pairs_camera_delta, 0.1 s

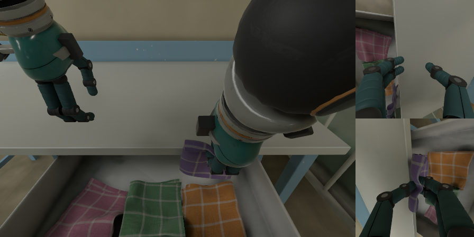R 71 56 297, 2 40 91, 0 91 -40, 0, tips 0 -5 143, 12 8 145, -12 7 145. L -179 -34 318, 1 54 84, 0 -84 55, 45, tips 0 31 145, 12 -30 147, -12 -30 147. Base. Head 0 34. Camera 1058, 0 -83 -56

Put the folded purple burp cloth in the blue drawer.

R: position x=+0 y=+8 z=+16 rotation rx=+1.0 ry=+0.0 rz=+0.0 thumb thumb_x=+0 thumb_y=+8 thumb_z=-4 index index_x=+0 index_y=-8 index_z=-3 middle middle_x=+0 middle_y=-9 middle_z=-4 | L: position x=+0 y=+0 z=+0 grip=+1 thumb thumb_x=+0 thumb_y=+0 thumb_z=+0 index index_x=+0 index_y=-1 index_z=+0 middle middle_x=+0 middle_y=+0 middle_z=+0 | base forward=+0 left=+0 turn_left=+0.0
